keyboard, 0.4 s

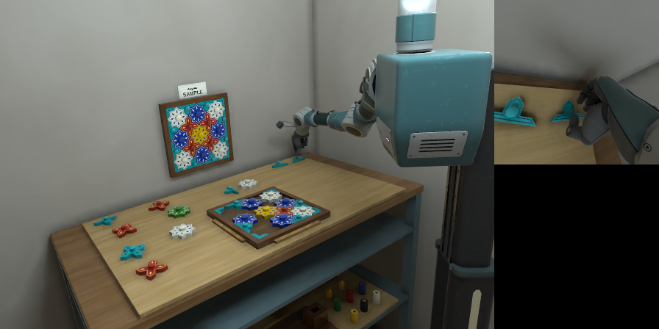R 189 538 1644, 0 100 0, -6 0 100, 12, tips 18 28 106, 17 66 108, 6 43 74, -10 40 66, -22 39 60. Base. Camera 580, -3 33 94, 100 8 0

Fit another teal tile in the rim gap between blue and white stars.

> f14 s2 x3 thumb 0 2 -1 index 0 -2 -1 little 1 0 -1
